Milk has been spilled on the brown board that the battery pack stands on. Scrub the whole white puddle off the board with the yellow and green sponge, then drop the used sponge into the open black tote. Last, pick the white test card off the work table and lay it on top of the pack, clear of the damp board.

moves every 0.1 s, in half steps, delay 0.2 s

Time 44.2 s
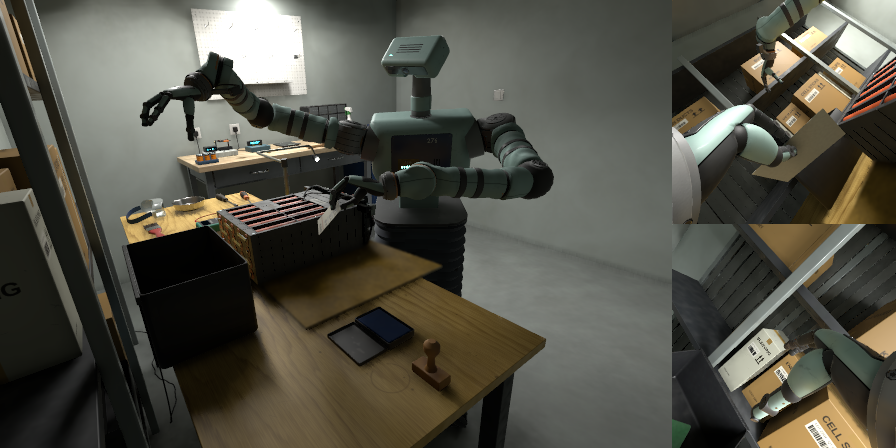C521 R411511443477591465450458424080t513490603i518590604m503590605e440508546 L493558448429570495570571498000t513466604i517457605m504456605e613551456

L436478601501520491500e427460517
L443482606501520491500e429460521
L449488610502520489500e433470525
L458496611502522489500e435482529
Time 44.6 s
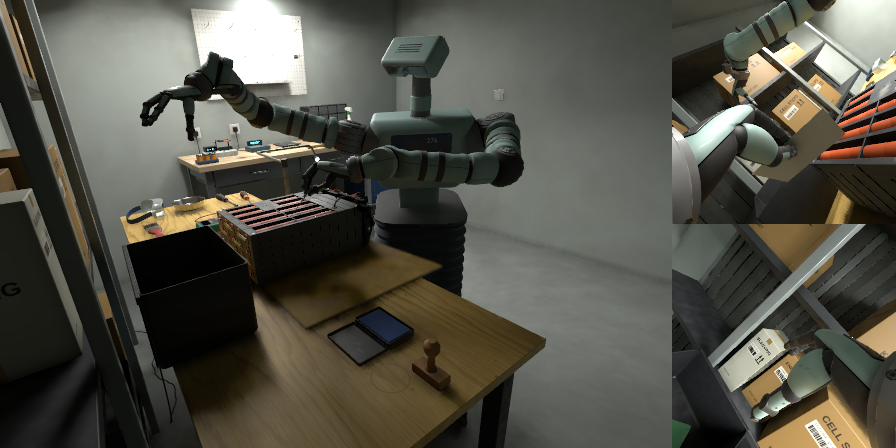C521 R411511443477591465450458424080t513490603i518590604m503590605e440508546 L478554470434575506574566488000t513466604i517457605m504456605e596543460

L465504604501520491500
L472514590501516491500
L479520572502514494500e460504529
L483524551502510497500e469500522
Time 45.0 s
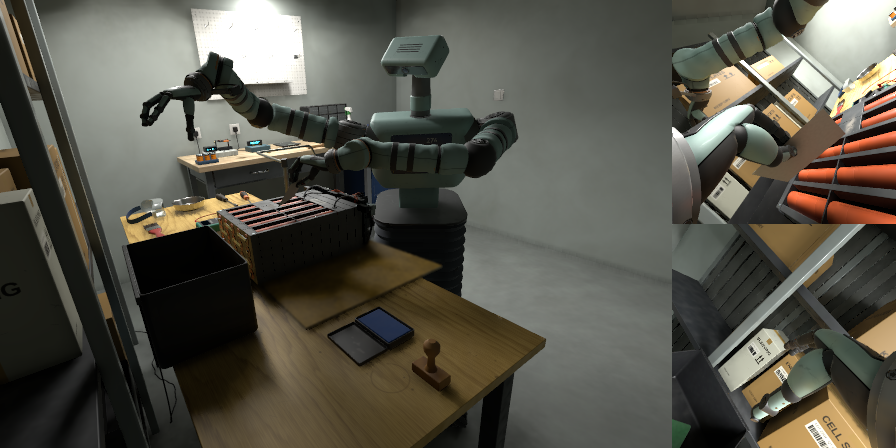C521 R411511443477591465450458424080t513490603i518590604m503590605e440508546 L468557494443580517577560477000t513466604i517457605m504456605e584540466

L489524531501506498500e477500516
L495522516e485506512
L498518506e490508508
L499512504e494504506
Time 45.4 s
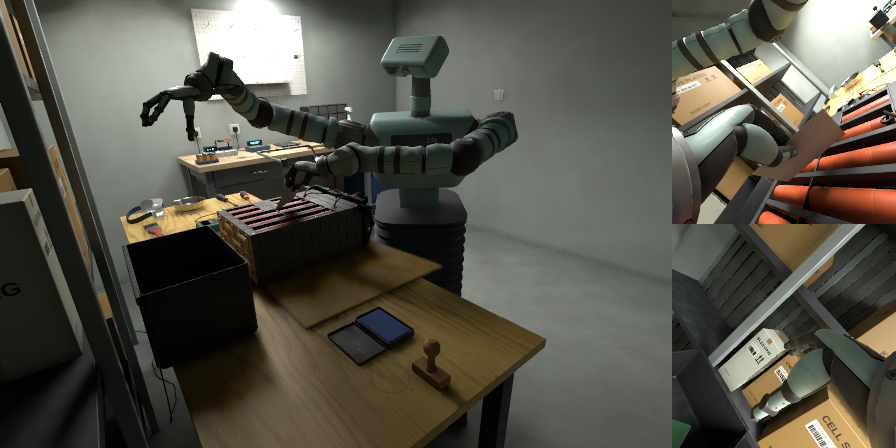C521 R411511443477591465450458424080t513490603i518590604m503590605e440508546 L465562500444581520576559474000t513466604i517457605m504456605e579540470

Le495502504
L502498504
hold
hold
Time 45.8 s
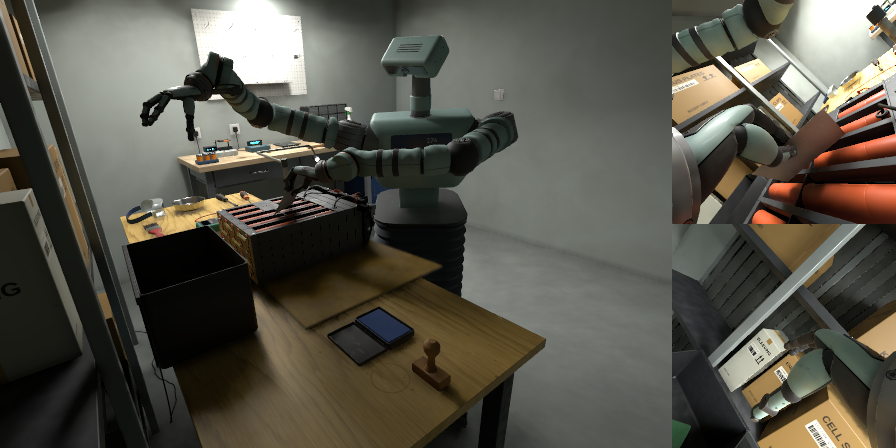C521 R411511443477591465450458424080t513490603i518590604m503590605e440508546 L465564500444581520576559474000t513466604i517457605m504456605e578540470

hold
hold
hold
L508496503
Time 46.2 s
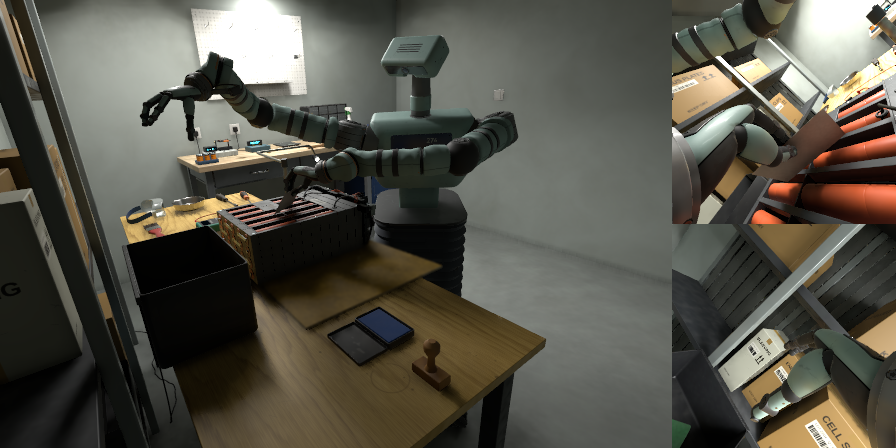C521 R411511443477591465450458424080t513490603i518590604m503590605e440508546 L465564500444581520576559474000t513466604i517457605m504456605e578540470

hold
L505496503
hold
hold
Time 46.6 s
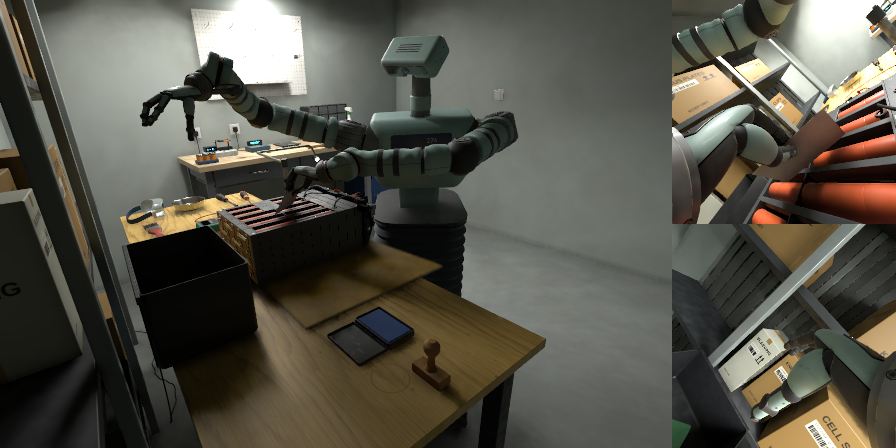C521 R411511443477591465450458424080t513490603i518590604m503590605e440508546 L465564500444581520576559474000t513466604i517457605m504456605e579539470

Lt500496499i500503499m500501500
Lt499500500i500501500m500501500
Lt500501500i500499500m500499500
Lt500502500i500499500m500498500
